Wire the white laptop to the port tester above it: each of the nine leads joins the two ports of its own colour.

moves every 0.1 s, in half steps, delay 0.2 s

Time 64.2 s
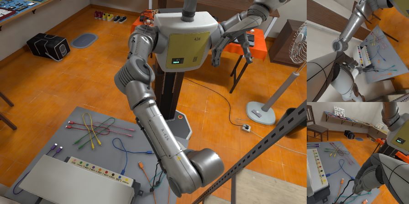C549 R512658313477597493471500596000t519545623i520558625m507548568r489546559e485589356 L571587378510586450599492507104t509510633i525388635m507387635r489387631e658539458

Rt502517492
Rt502517492
Rt502517491
Rt502517491
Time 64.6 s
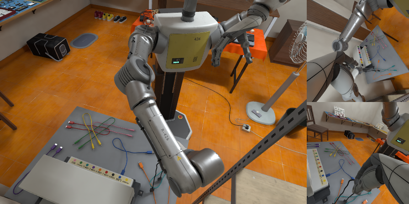C549 R512658313477597493471500596000t519545624i520558625m507548568r489546559e485589356 L571587378510586450599492507104t509510633i525388635m507387635r489387631e658539458

Rt502517491
Rt502517492
Rt502517492
Rt502517491
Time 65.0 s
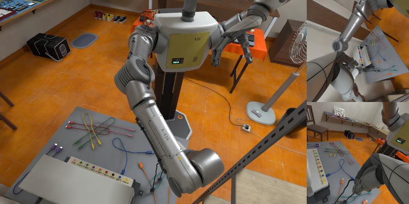C549 R512658313477597493471500596000t519545623i520558625m507548568r489546559e485589356 L571587378510586450599492507104t509510633i525388635m507387635r489387631e658539458

R496490498499494502500t502517491
R491474491498482505500t502517491
R485454489496472509500t502517492
R482436487495464511500t502518490i503482488
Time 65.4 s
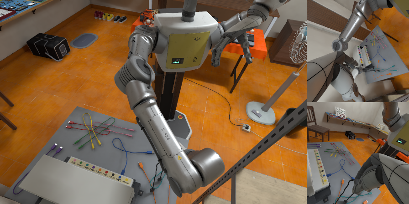C549 R511657312476597492468500595000t519545623i520558625m507548568r489546559e485589356 L571587378510586450599492507104t509510633i525388635m507387635r489387631e658539458

R480434504495474511500t502518490
R481442531496498509500t502518490
R483460556498522505500t502518491i503482489e475458517
R485476566499538502500t502518491e469466514
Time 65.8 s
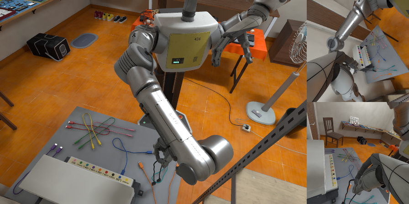C549 R507645311472595484451500587000t519546623i520558625m507548568r489546559e486579358 L571587378510586450599492507104t509510633i525388635m507387635r489387631e658539458

R490486570500546500500t503521488i504479486
R493488574500548500500t503524486i505476483
R494490566502544501500t504527484i506474481
R495492555503536499500t504530482i506472478
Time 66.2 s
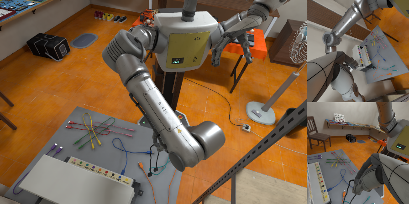C549 R505641324467594491475501597000t519545623i520557625m507548568r489546559e478571362 L571587378510586450599492507104t509510633i525388635m507387635r489387631e658539458

R497494536503524499500t505533479i507470475
R499496517t505533479
Rt504530481i506471477
Rt503525486i505476483m500501499r499501500
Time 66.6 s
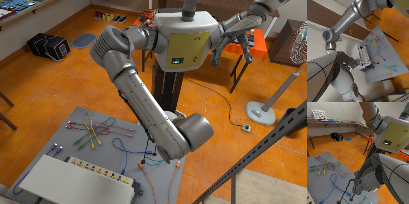C549 R504639333465594498496500600000t519546623i520557625m507548568r489546559e469570364 L571587378510586450599492507104t509510633i525388635m507387635r489387631e658539458

R501500503500502500500t503520489i504480487m500501498r499501499
R498498504t502517492i503484490
R498498504t502517492m499500500
Rt502517492m500500501r500500501
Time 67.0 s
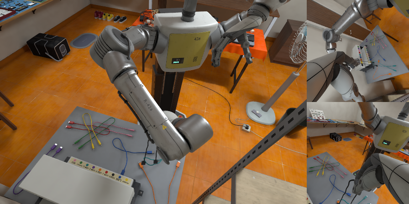C549 R504639333465594499497500600000t519545623i520557625m507549566r488547559e468570364 L571587378510586450599492507104t509510633i525388635m507387635r489387631e658539458

Rt502517492
Rt502517492
Rt502517492
Rt502517492
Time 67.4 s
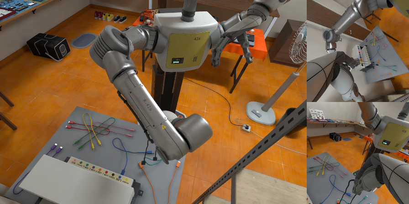C549 R504639333465594499497500600000t519545623i520557625m507549567r488547560e468570364 L571587378510586450599492507104t509510633i525388635m507387635r489387631e658539458

Rt502517492
Rt502517492
Rt502517492
Rt502517492
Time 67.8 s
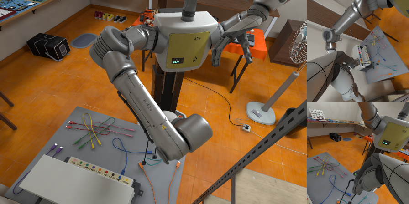C549 R504639333465594499497500600000t519545623i520557625m507549567r488547560e468570364 L571587378510586450599492507104t509510633i525388635m507387635r489387631e658539458

Rt502517492
Rt502517492
Rt502517492
Rt502517492
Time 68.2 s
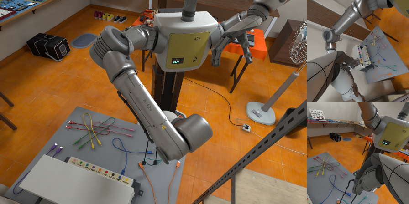C549 R504639333465594499497500600000t519545623i520557625m507549567r488547560e468570364 L571587378510586450599492507104t509510633i525388635m507387635r489387631e658539458

Rt502517492
Rt502517492
Rt502517492
Rt502517492
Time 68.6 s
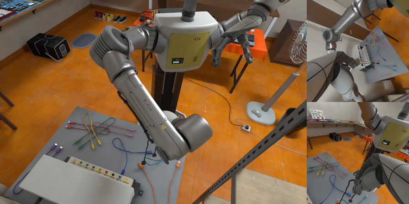C549 R504639333465594499497500600000t519545623i520557625m507549567r488547560e468570364 L571587378510586450599492507104t509510633i525388635m507387635r489387631e658539458

Rt502517492
Rt502517492
Rt502517492
Rt502517492
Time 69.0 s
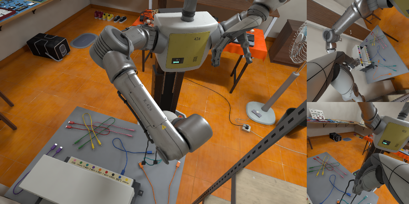C549 R504639333465594499497500600000t519545623i520557625m507549567r488547560e468570364 L571587378510586450599492507104t509510633i525388635m507387635r489387631e658539458

Rt502517492
Rt502517492
Rt502517492
Rt502517492
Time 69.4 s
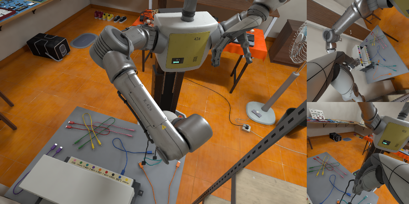C549 R504639333465594499497500600000t519545623i520557625m507549567r488547560e468570364 L571587378510586450599492507104t509510633i525388635m507387635r489387631e658539458

Rt502517492
R502500501499508497500t502517492
R507502499500520496500t502517492
R510504498499534493500t502517492
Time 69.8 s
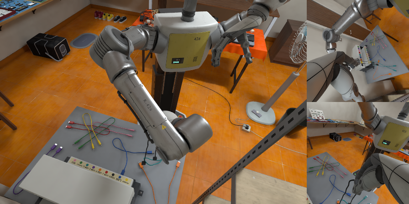C549 R504639333466594499497500600000t519545623i520557625m507549567r488547560e468570364 L571587378510586450599492507104t509510633i525388635m507387635r489387631e658539458

R511506496499542493500t502517492
R511508494498546490500t503519490i504481488m500499501
R513506495498548490500t503522488i505479485
R514506498495548491500t503525486i505476483e473510505
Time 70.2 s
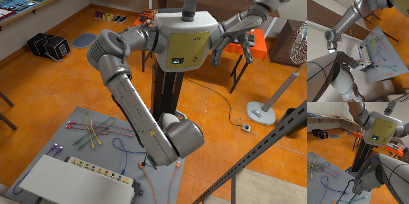C549 R506641333470595507522500598000t519545623i520557625m507549567r488547560e466572364 L571587378510586450599492507104t509510633i525388635m507387635r489387631e658539458

R514508498495548491500t504528483i506474480e473506507
R514506498495548491500t505531481i507471477
R512506497495548491500t505532479i507470475
R512506497493548492500t505532479
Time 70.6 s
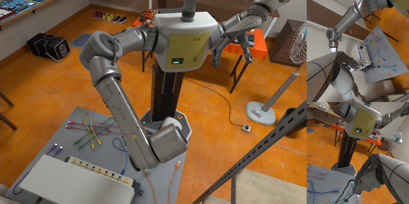C549 R510643331480597513554500584000t519545623i520557625m507548568r488547560e459574365 L571587378510586450599492507104t509510633i525388635m507387635r489387631e658539458

R514506498493548492500t505532480
R514506498492548494500t505532480
R514506498492548494500t505532480
R515506500490546493500t505532480
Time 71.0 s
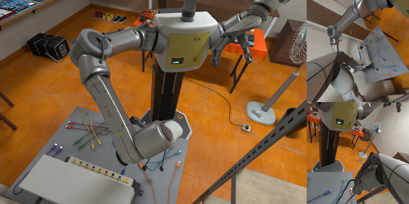C549 R513644330489598514579500562000t519546623i520557625m507548568r488547560e451575369 L571587378510586450599492507104t509510633i525388635m507387635r489387631e658539458

R515506500489546495500t505532480
R513506500491542496500t505532480
R511504501493534497500t505532480
R508502502495520498500t505532480
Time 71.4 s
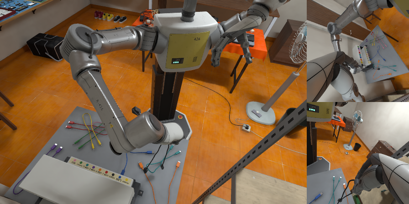C549 R516646329495599511595501533000t519546623i520557625m507548568r488547560e442574374 L571587378510586450599492507104t509510633i525388635m507387635r489387631e658539458

Rt504529482i506472478
Rt503524486i505476483m500501498r500500499
R501498503500500500500t502519490i503481488
Rt502517492i503484490
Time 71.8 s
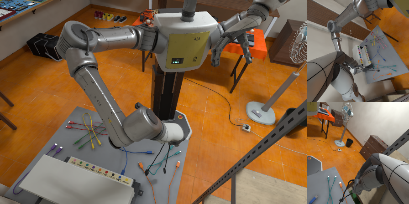C549 R517647329498600508598500521000t519546623i520557625m507548568r488547560e439573376 L571587378510586450599492507104t509510633i525388635m507387635r489387631e658539458

Rt502517492m500500501
Rt502517492r500500501
Rt502517491
Rt502517491i503483489
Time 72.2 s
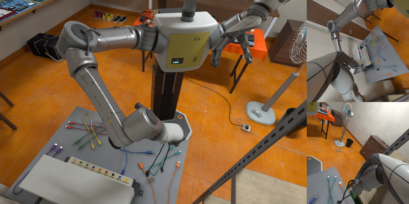C549 R517647329498600509598500520000t519545624i520557625m507549567r488547559e439573376 L571587378510586450599492507104t509510633i525388635m507387635r489387631e658539458

Rt502517491
Rt502517491
Rt502517491
Rt502517491
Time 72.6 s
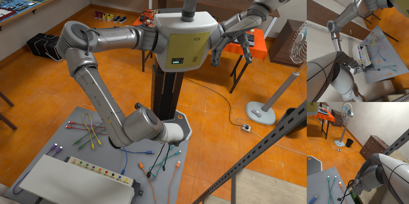C549 R517647329498600509598500521000t519546624i520557625m507549567r488547560e439573376 L571587378510586450599492507104t509510633i525388635m507387635r489387631e658539458

Rt502517491
Rt502517491
Rt502517491
Rt502517491
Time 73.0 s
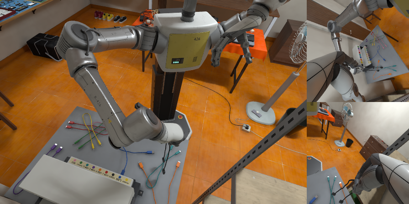C549 R517647329498600509598500521000t519546624i520557625m507549567r488547560e439573376 L571587378510586450599492507104t509510633i525388635m507387635r489387631e658539458

Rt502517491
Rt502517491
Rt502517491
Rt502517491
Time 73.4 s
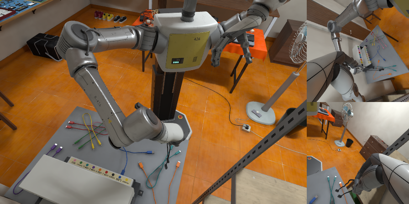C549 R517647329498600509598500521000t519546624i520557625m507549567r488547560e439573376 L571587378510586450599492507104t509510633i525388635m507387635r489387631e658539458

Rt502517491
Rt502517491
Rt502517491
Rt502517491
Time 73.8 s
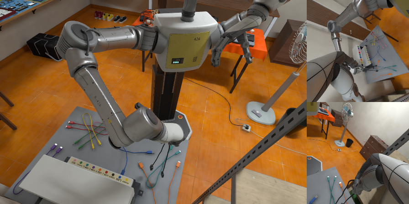C549 R517647329498600509598500521000t519546624i520557625m507549567r488547560e439573376 L571587378510586450599492507104t509510633i525388635m507387635r489387631e658539458

Rt502517491
Rt502517491
Rt502517491
Rt502517491
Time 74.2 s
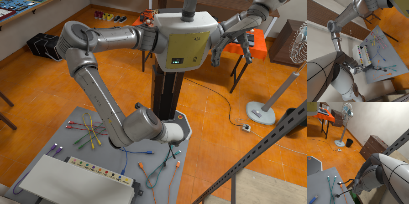C549 R517647329498600509598500521000t519546624i520557625m507549567r488547560e439573376 L571587378510586450599492507104t509510633i525388635m507387635r489387631e658539458

Rt502517491
Rt502517491
Rt502517491
Rt502517491
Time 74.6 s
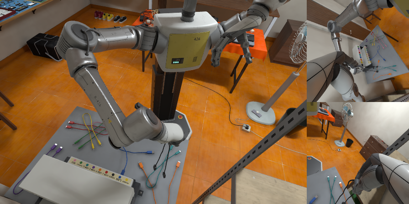C549 R517647329498600509598500521000t519546624i520557625m507549567r488547560e439573376 L571587378510586450599492507104t509510633i525388635m507387635r489387631e658539458

Rt502517491
Rt502517491
Rt502517491
Rt502517491
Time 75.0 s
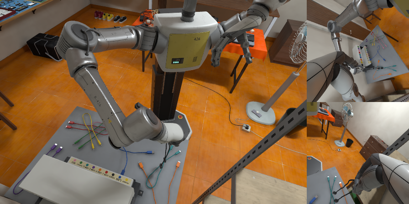C549 R517647329498600509598500521000t519546624i520557625m507549567r488547560e439573376 L571587378510586450599492507104t509510633i525388635m507387635r489387631e658539458

Rt502517491
Rt502517491
Rt502517491
Rt502517491
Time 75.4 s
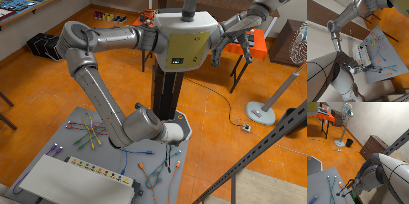C549 R517647329498600509598500521000t519546624i520557625m507549567r488547560e439573376 L571587378510586450599492507104t509510633i525388635m507387635r489387631e658539458

Rt502517491
Rt502517491
Rt502517491
Rt502517491
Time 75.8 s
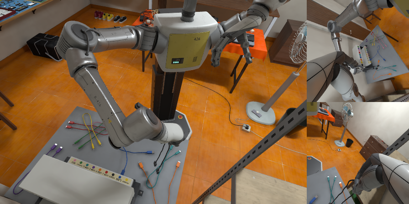C549 R517647329498600509598500521000t519546624i520557625m507549567r488547560e439573376 L571587378510586450599492507104t509510633i525388635m507387635r489387631e658539458

Rt502517491
Rt502517491
Rt502517491
Rt502517491
